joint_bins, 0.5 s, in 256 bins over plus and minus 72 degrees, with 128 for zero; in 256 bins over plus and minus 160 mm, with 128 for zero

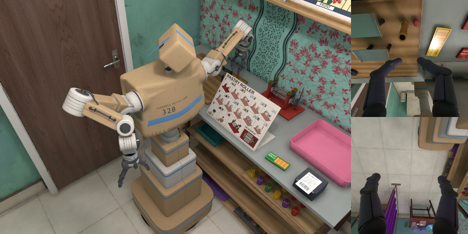R joints -12 134 16 134 -56 27 64, 274 -383 229, 0 0 -100, 0 100 0, 126, tips 0 -74 146, 0 74 147. L joints 15 118 -136 71 39 57 -84, -120 673 148, -1 -26 -97, 100 -1 0, 33, tips 0 25 146, 0 -24 146. Torso joints 503. Base. Camera 1016 -683 1345, -58 42 -69, 60 80 -2

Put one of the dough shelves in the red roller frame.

126 129 129 126 129 128 128 255 128 128 128 128 128 128 126 128 130 128 128 128 129 67 128 128 128 128 128 128 128 40 121 128
